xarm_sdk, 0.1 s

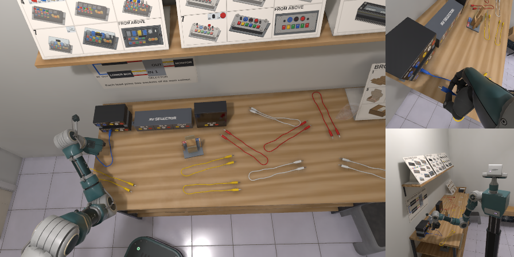R 342 -522 115, 45 -3 -89, -84 -35 -41, 0, tips 18 35 106, 19 56 109, 6 45 63, -10 43 55, -22 42 51. Base. Camera -384 -316 1276, 24 -35 -91, -92 -37 -10
arm.set_servo_cartesian([341.9, -521.8, 114.9, -155.4, -10.5, -72.3])
arm.set_gripper_position(3)
arm.move_thumb(18.4, 34.8, 106.2)
arm.move_index(19.3, 55.6, 108.6)
arm.move_middle(6.1, 44.7, 62.8)
arm.move_ring(-10.0, 43.3, 55.5)
arm.move_little(-22.1, 42.3, 50.8)
base.move(0.0, 0.0, 0.0)

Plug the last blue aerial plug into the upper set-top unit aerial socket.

arm.set_servo_cartesian([345.7, -529.0, 112.2, -155.4, -10.5, -72.3])
arm.set_gripper_position(0)
arm.move_thumb(19.8, 40.2, 104.1)
arm.move_index(20.1, 49.5, 105.2)
arm.move_middle(6.1, 44.5, 63.0)
arm.move_ring(-10.1, 43.2, 55.5)
arm.move_little(-21.7, 42.4, 51.0)
base.move(0.1, -0.2, 0.0)
